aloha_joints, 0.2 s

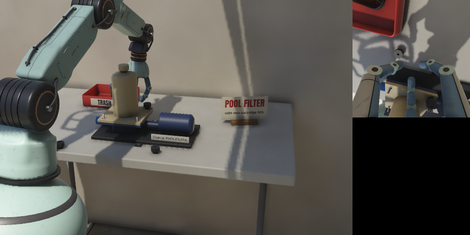R joints -6 47 60 4 69 99, 589 88 833, -12 8 -99, -9 -99 -7, 40, tips 0 -28 147, 25 14 146, -24 14 146. Torso joints 192. Base. Camera -736 -735 1389, 83 41 -38, 44 -90 -1
[-0.107, 0.818, 1.042, 0.073, 1.210, 1.732, 0.28, 0.000, -0.028, 0.147, 0.025, 0.014, 0.146, -0.024, 0.014, 0.146, 0.192, 0.000, 0.000, 0.000]

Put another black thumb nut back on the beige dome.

[-0.163, 0.855, 1.028, 0.065, 1.189, 1.684, 0.28, 0.000, -0.028, 0.147, 0.025, 0.014, 0.146, -0.024, 0.015, 0.147, 0.192, 0.000, 0.000, 0.000]
